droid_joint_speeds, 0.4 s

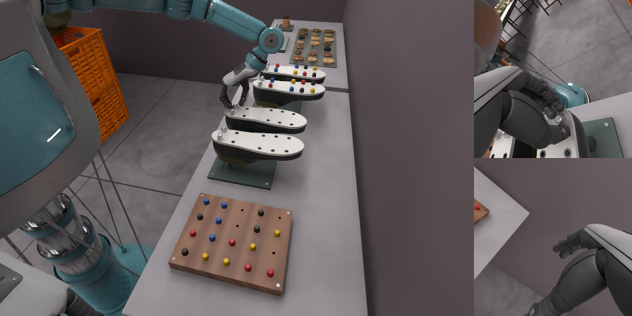R joints 29 34 -29 137 24 -107 46, 407 -197 240, 0 0 -100, 100 0 0, 96, tips 15 -12 123, 21 106 124, 4 106 125. L joints 68 62 -84 60 105 -102 -152, 355 492 124, 0 0 -100, 85 52 0, 19, tips 16 -30 124, 24 -64 125, 7 -64 125. Torso joints 400. Base. Camera 627 -218 586, -26 68 -68, 94 34 -1

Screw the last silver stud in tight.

[0.00, 0.00, 0.00, -0.01, 0.00, 0.01, 0.00, 0.00, 0.000, 0.000, 0.000, 0.000, 0.000, 0.000, 0.000, 0.000, 0.000, -0.47, 0.51, 0.35, 0.30, 0.81, 0.94, 1.47, 0.80, -0.003, -0.001, 0.000, 0.000, 0.000, 0.000, 0.000, 0.000, 0.000, 0.000, 0.000, 0.000, 0.000]
